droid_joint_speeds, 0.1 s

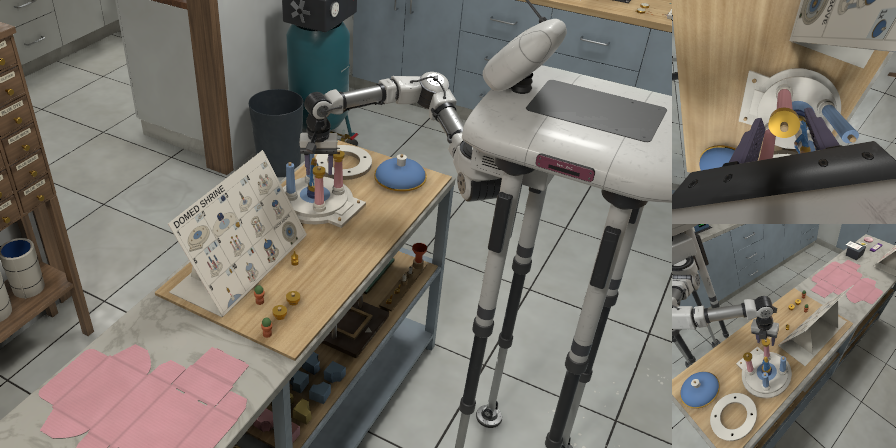R joints 47 106 -87 101 -73 90 -65, 735 50 188, 0 0 -100, 86 51 0, 56. Torso joints 667. Base. Camera -306 1683 1477, 41 -68 -61, -86 -52 0

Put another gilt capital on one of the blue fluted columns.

[-0.06, 0.13, 0.15, -0.04, 0.16, 0.13, 0.07, 0.49, -0.001, 0.000, 0.000, 0.00]
